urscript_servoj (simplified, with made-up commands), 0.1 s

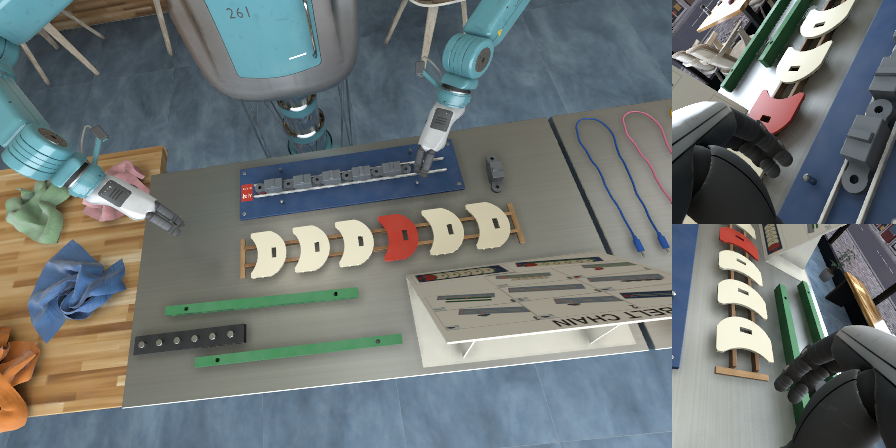R joints 63 68 -72 106 90 -48 -23, 453 -270 152, 0 0 -100, 58 81 0, 56, tips 15 11 124, 22 82 126, 4 82 125. L joints 28 83 -60 126 42 -33 32, 350 310 78, -1 1 -100, -88 48 1, 60, tips 15 -9 124, 21 -84 126, 5 -84 126. Torso joints 399. Base. Camera 755 119 736, -38 -5 -93, 11 99 -10
right: servoj([1.1065, 1.1809, -1.2592, 1.8504, 1.5725, -0.8369, -0.3973])
right: rq_move(106)
right: set_thumb([0.015, 0.011, 0.124])
right: set_index([0.022, 0.082, 0.126])
right: set_middle([0.004, 0.082, 0.125])
left: servoj([0.4876, 1.4541, -1.0544, 2.2015, 0.7327, -0.5675, 0.5541])
left: rq_move(96)
left: set_thumb([0.015, -0.009, 0.124])
left: set_index([0.021, -0.084, 0.126])
left: set_middle([0.005, -0.084, 0.126])
set_torso([0.399])
set_base([0.000, 0.000, 0.0000])

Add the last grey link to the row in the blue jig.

right: set_index([0.022, 0.083, 0.126])
left: servoj([0.5556, 1.4969, -1.0958, 2.0739, 1.2175, -0.4484, -0.0488])
left: rq_move(95)
left: set_index([0.021, -0.085, 0.125])
set_base([0.000, 0.000, 0.0001])
